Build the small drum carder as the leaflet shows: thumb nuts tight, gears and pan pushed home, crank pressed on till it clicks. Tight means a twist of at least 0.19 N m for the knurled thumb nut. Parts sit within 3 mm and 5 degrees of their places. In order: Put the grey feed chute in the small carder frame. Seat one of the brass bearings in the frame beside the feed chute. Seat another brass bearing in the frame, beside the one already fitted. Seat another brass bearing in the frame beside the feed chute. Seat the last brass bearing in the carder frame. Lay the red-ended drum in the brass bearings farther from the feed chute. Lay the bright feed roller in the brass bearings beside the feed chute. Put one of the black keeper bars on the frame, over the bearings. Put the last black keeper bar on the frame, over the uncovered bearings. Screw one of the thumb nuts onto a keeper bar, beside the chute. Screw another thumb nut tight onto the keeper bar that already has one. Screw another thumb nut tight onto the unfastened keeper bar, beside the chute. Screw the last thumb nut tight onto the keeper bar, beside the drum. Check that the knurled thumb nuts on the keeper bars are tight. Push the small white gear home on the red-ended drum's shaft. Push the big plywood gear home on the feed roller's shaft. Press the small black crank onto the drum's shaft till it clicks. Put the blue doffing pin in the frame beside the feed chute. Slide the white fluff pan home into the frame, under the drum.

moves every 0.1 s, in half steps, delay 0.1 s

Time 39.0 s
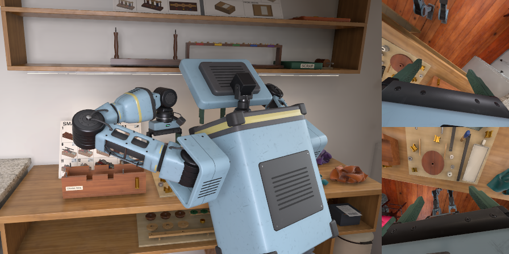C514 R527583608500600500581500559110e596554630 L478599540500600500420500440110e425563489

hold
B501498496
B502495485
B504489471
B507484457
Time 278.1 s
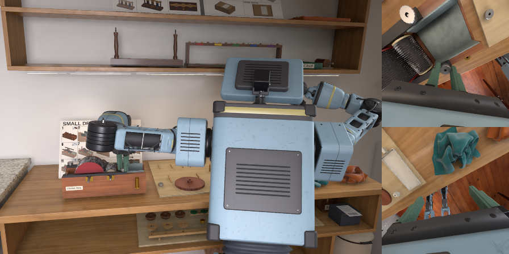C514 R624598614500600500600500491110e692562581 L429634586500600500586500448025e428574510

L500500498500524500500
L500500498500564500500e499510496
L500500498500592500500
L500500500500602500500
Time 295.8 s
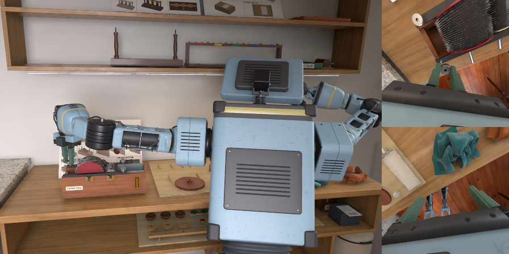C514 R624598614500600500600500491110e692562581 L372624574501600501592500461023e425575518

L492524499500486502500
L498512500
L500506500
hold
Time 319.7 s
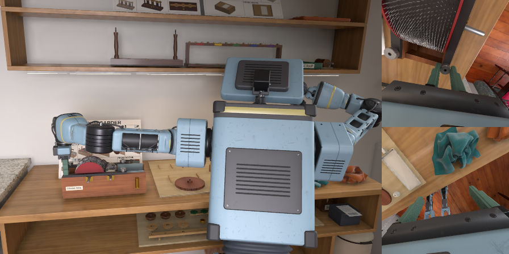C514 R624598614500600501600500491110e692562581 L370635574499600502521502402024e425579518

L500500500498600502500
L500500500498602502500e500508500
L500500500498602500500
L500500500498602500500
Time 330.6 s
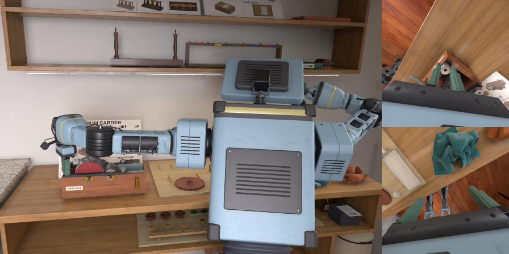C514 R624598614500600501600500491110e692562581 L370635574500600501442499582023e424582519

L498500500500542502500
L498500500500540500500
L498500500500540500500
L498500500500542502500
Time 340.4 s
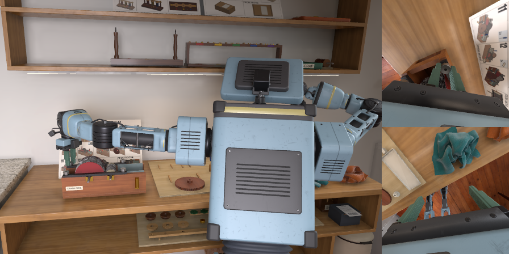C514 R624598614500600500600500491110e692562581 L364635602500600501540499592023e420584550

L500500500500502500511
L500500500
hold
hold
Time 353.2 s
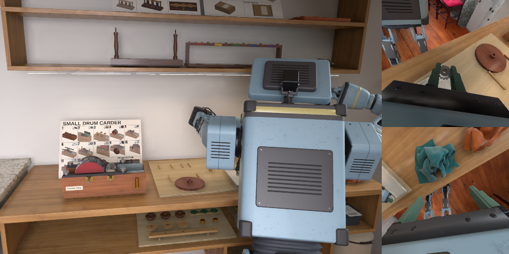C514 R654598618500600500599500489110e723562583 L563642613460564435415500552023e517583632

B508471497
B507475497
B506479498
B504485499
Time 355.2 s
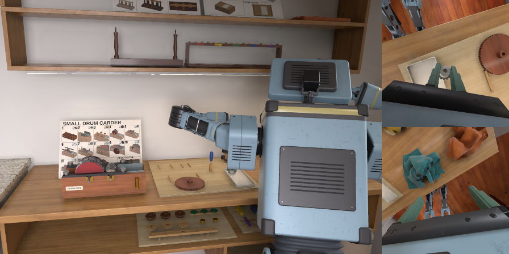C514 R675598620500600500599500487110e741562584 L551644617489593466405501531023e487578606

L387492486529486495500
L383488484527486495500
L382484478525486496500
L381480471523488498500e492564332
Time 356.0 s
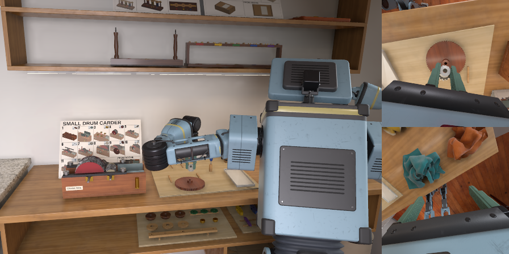C514 R675598619500600501599500487110e741562584 L504639607502600502401502512023e471600535

L389472450512494500500e536490411
L389472448510494500500e535506429
L391472447510494500500e532512443
L394476443508496501500e528512454
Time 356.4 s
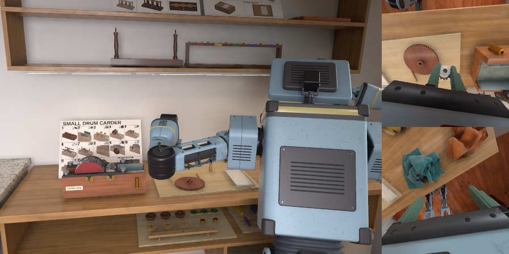C514 R675598619500600500599500487110e741562584 L477632596502599514400501506023e479599514

L396478441508496501500e522508467
L395476439508494501500e517500474
L397480438508494501500e511498484
L397486436508496501500e508500489
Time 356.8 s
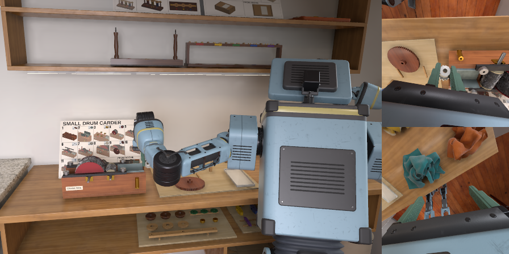C514 R675597620500600501599500487110e741561584 L454627582501598521400501503023e484600506

L398490434508496501500e505498493
L400496432510494502500e500500500
L400508432514492500500
L402520434516490501500
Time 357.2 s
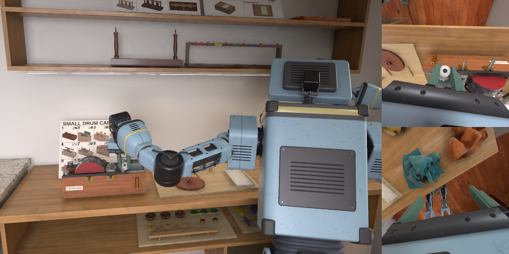C514 R675598620500600501599500487110e741562584 L432625567500596528400501499023e485600505

L405532439520488503500
L408544446526486504500
L415556461532482505500e491540529
L428562483535480506500e490550535
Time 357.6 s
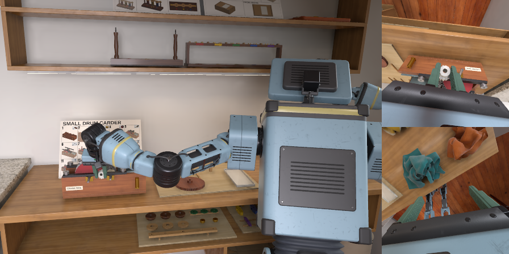C514 R675598620500600500599500487110e741562584 L411632553497590544400501491023e484603508

L448548509532484505500
L469526527521488506500
L485508530511494504500
L495502517
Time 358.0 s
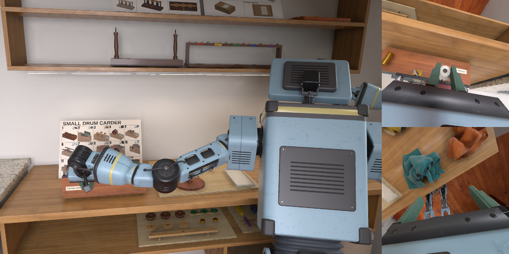C514 R675598619500600501599500487110e741562584 L400642553487578562402500479023e482611514

L498500510
hold
L500500502
hold
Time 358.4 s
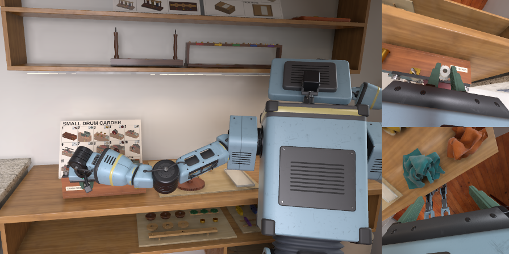C514 R675598620500600501599500487110e741562584 L399642556486576563402500478023e482612515

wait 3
L500500502
L499502506502498500500
L498504510
L498506510502500500500
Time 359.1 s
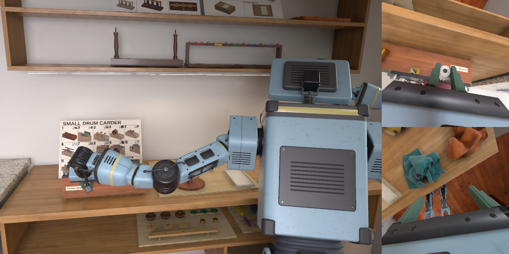C514 R675598620500600500599500487110e741562584 L399643557486576563403500478023e482612515

L498504510
L498502510502500500500
L498502512
L498500512
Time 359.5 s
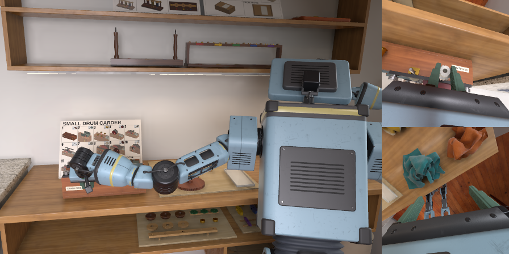C514 R675598620500600500599500487110e741562584 L398643559486575564402501478023e482613516

L496500511
L498500512
L498500512
L498500510
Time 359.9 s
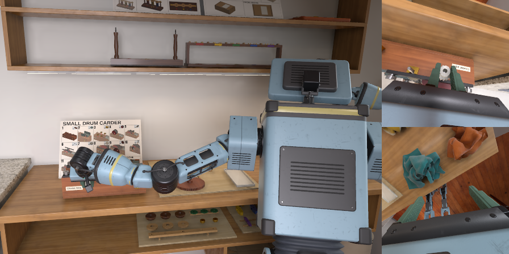C514 R675598620500600500599500487110e741562584 L398643561486575564403500478023e481613518

L498500510
L498500510
L498500512
L498500512
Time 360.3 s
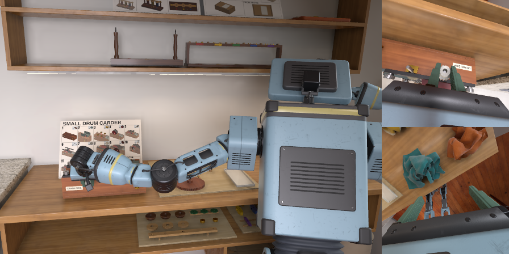C514 R675598619500600500599500487110e741562584 L397643564486575564403500478023e480613519

L498500512
L498498512
L496498511
L496500511
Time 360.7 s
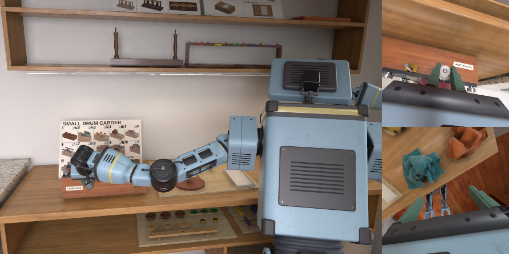C514 R675598620500600500599500487110e741562584 L397643566486575564403501478023e480613520

L498500510
L498500510
L498500510
L498500510
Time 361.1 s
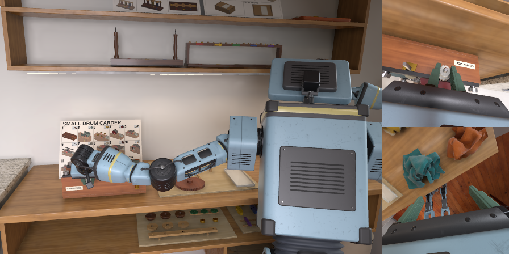C514 R675598619500600500599500487110e741562584 L396643568486575564403501478023e479613521

L498498512
L498498512
L498498512
L498500512
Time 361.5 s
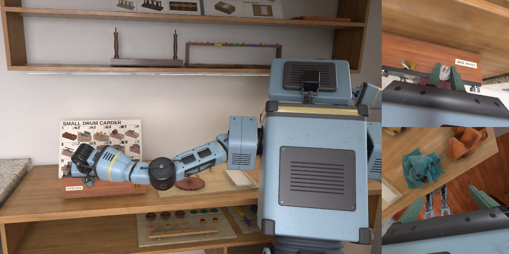C514 R675598619500600500599500487110e741562584 L396643570486575564403501478023e478612523

L495500515
L500500500
L500500500
hold
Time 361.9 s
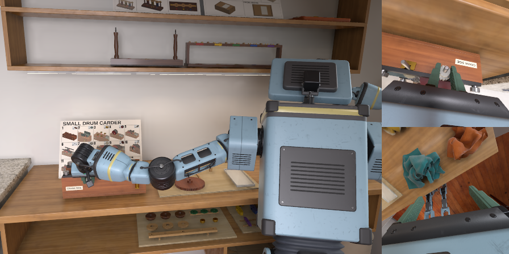C514 R675598619500600500599500487110e741562584 L396643570486575564403501478023e478612523

hold
hold
hold
L499500504502500500514
hold
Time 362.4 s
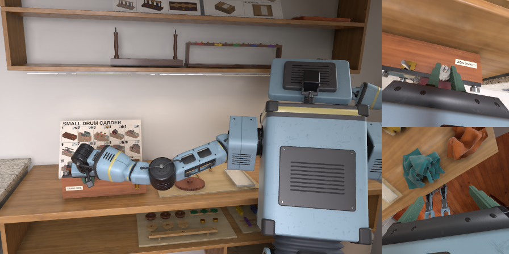C514 R675598619500600501599500487110e741562584 L396643570486575564403501478023e478612523

L500500500
hold
hold
hold
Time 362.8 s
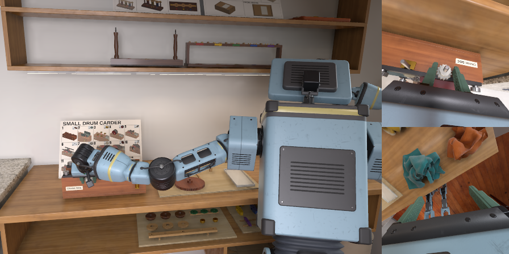C514 R675598620500600500599500487110e741562584 L395643571486575565403501478037e478613523

hold
L503492480
L511482459496500499500
L527474450484496497500
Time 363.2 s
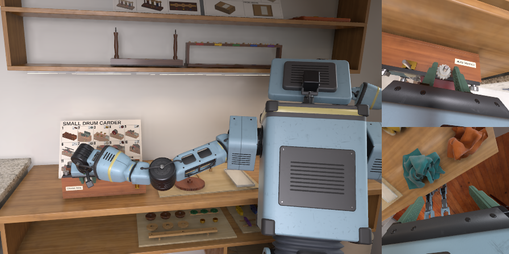C514 R675598620500600500599500487110e741562584 L396643569486575565403501478037e479612522

L544472455471490493500
L569476479463488490500
L590482507460486487500
L602490530460486485500
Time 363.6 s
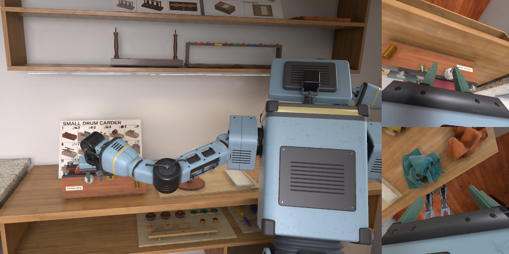C514 R675598619500600500599500487110e741562584 L405637561486586548404500472037e483609511

L608494543462488485504
L611498548462488483500e491478503
L611500550464488484500e484462511
L611504552465488482500e474424520
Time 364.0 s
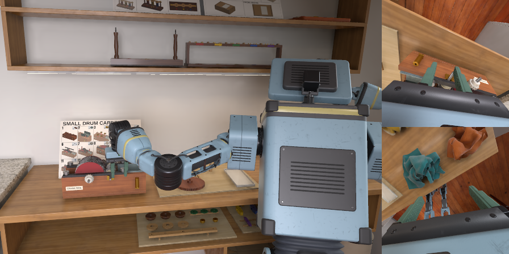C514 R675598619500600501599500487110e741562584 L431635570493598516408500461041e485604507

L615508550461488479500e468396535
L615510550461488479500e464400555
L615512552463486477500e462420577
L612516554464486475500e461448595
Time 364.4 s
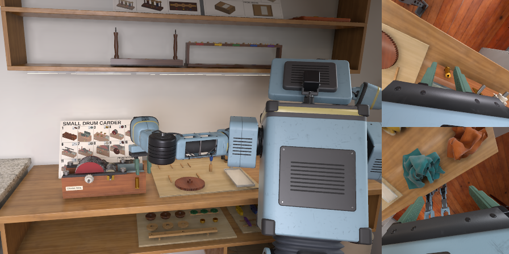C514 R675598619500600501599500487110e741562584 L456636580506599487412499452041e479585513

L610518556464486475500e465462608
L607518561464486475500
L604520565464486473500
L600522570464486473500
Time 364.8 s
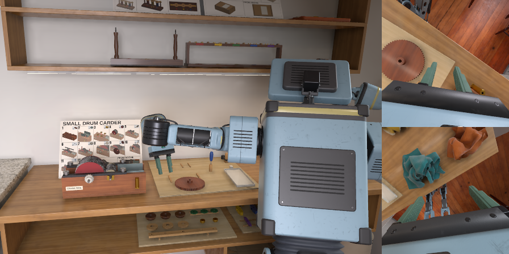C514 R675598619500600500599500487110e741562584 L479639593525589462417500444041e471577535

L596524569464486472500
L588528566465484470500
L577534558465484470500
L550532537470488474500
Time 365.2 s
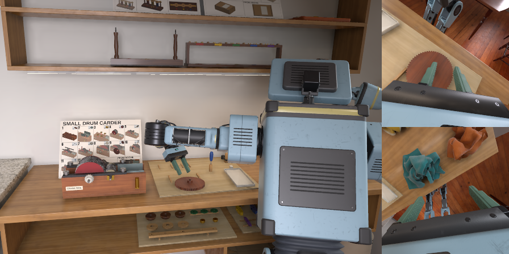C514 R675598620500600501599500487110e741562584 L499645608548568444424500435041e469586562

L527526519479490480500
L509514506490494490500
L502506500497498495500
hold
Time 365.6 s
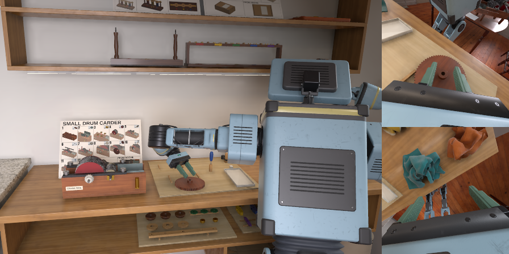C514 R675598620500600501599500487110e741562584 L504649612559553439428500430041e471592574

L500500500500500500500
L500500500
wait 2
L502512498
L505524497
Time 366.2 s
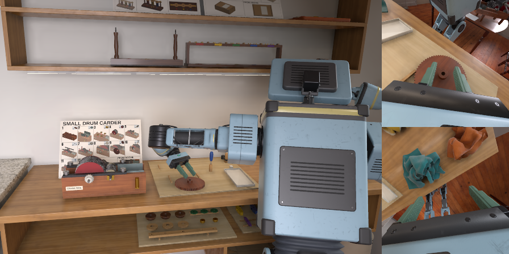C514 R675598620500600500599500487110e741562584 L504649612559553439428500430041e471592574

L504528499500498500500
L502524500
L500514500
hold
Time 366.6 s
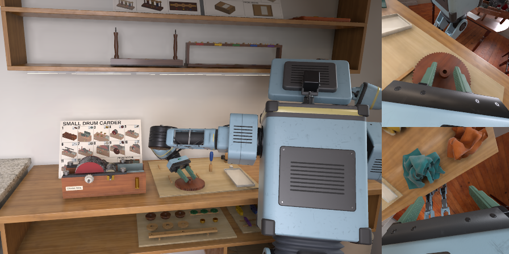C514 R675598620500600500599500487110e741562584 L505655612560553440429500430041e472594575

hold
L500500500500500502460
hold
hold
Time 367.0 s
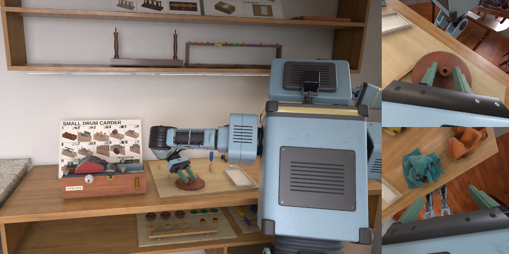C514 R675598620500600500599500487110e741562584 L505655612559553440429500430034e472594576

hold
hold
hold
L496478497502500500500
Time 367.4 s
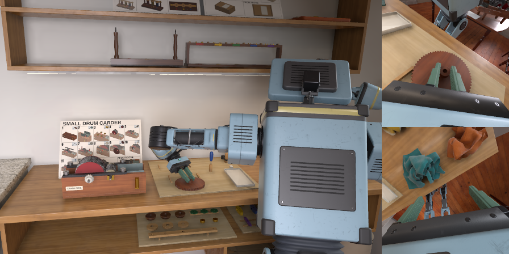C514 R675598620500600500599500487110e741562584 L505655612559553440429500430024e472594576

L491452494508500501500
L474438477519502505500
L453436457529502509500
L435442442535502510500e490448391
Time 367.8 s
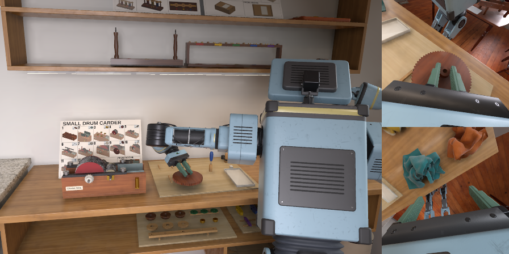C514 R675598620500600500599500487110e741562584 L501645608557561445428504431024e470589568

L422448434536504512500e501454378
L417458427534504512500e511462376
L416468421533504510500e520464382
L417482419531502509500e528456397
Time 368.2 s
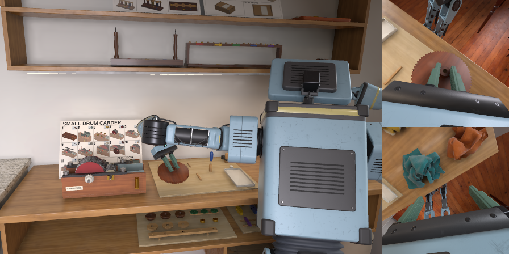C514 R675598620500600500599500487110e741562584 L484635593550579463426517435024e470579542

L415492418527502509500
L413502418525504508500
L410510420527504509500
L407516425531502509500
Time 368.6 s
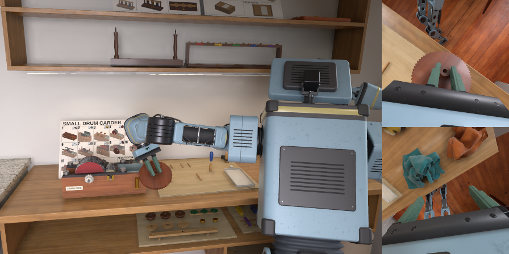C514 R675598620500600500599500487110e741562584 L465634575544588480423525441024e476572522

L406520431537502510500e529530440
L402522443546504514500
L400522454554506517500
L404520469558506518500
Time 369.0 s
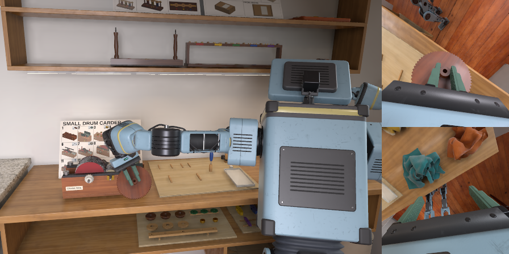C514 R675598619500600501599500487110e741562584 L444639560536593509420536453024e483578508

L413516487560504516500
L422510505558504514500
L434506517553504513500
L454500531539504511500
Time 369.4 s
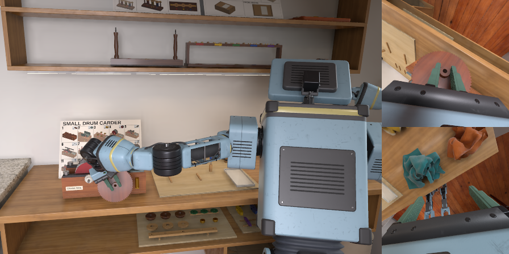C514 R675598619500600501599500487110e741562584 L426642558527584548414543473024e484592505

L472496536525502506500
L487496528
L495498515504500501500
L499498508
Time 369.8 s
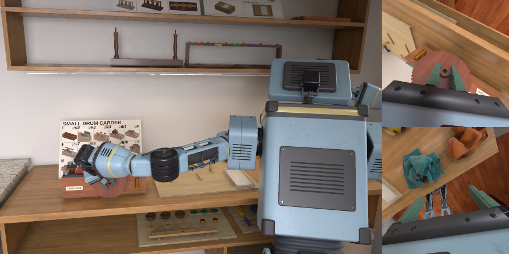C514 R675598620500600500599500487110e741562584 L421642563524576560412543481024e482599510

hold
L500500502
hold
hold
hold
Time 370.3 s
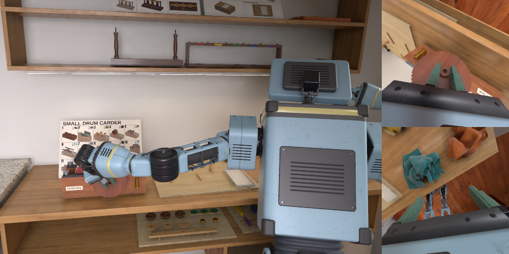C514 R675598620500600500599500487110e741562584 L420643564524576560412543481024e481599511

hold
L501498504
L501500508
L500500510502500500500
L498500510
L498500510
